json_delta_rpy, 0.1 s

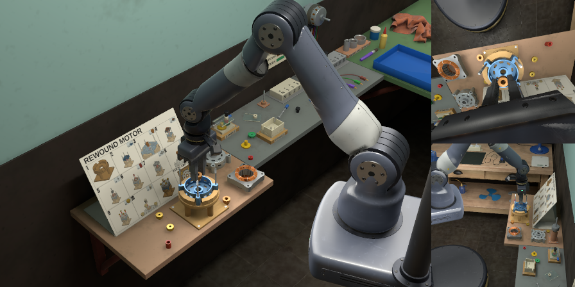R 520 -61 135, 1 0 -100, 30 95 0, 21. Base. Camera 54 1064 1189, 27 -74 -62, -94 -34 -1

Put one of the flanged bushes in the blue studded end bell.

{"arm": {"position": {"x": -0.4, "y": 0.2, "z": -7.5}, "rotation": {"roll": -0.2, "pitch": -0.2, "yaw": -1.8}, "grip": 0.10}}
